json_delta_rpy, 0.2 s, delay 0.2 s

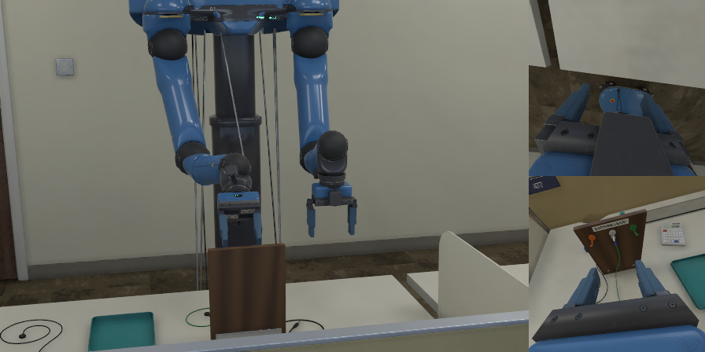R 763 -70 206, 85 -2 -53, -2 -100 0, 64. L 550 182 143, 0 0 -100, 0 -100 0, 94. Camera 2258 -213 719, -96 13 -24, 13 99 -1

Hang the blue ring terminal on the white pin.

{"right": {"position": {"x": -1.3, "y": -0.3, "z": 0.8}}}
